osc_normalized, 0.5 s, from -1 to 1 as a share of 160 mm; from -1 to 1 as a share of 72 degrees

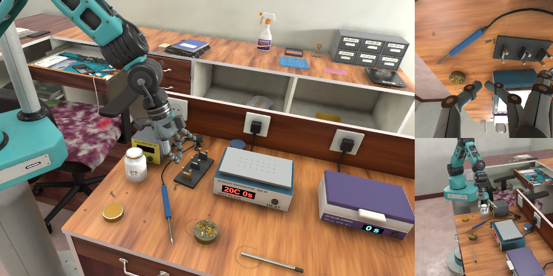R 409 387 137, 32 16 -93, -49 87 -2, 3, tips 0 -11 122, 19 83 111, 0 7 122, -19 83 111. Camera 871 20 611, -57 59 -57, 68 73 6

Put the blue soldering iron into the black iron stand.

[0.030, -0.161, -0.124, 0.014, 0.000, -0.427, 0.52, 0.000, 0.000, 0.001, 0.000, 0.007, -0.009, 0.000, 0.010, -0.002, 0.000, 0.007, -0.010]
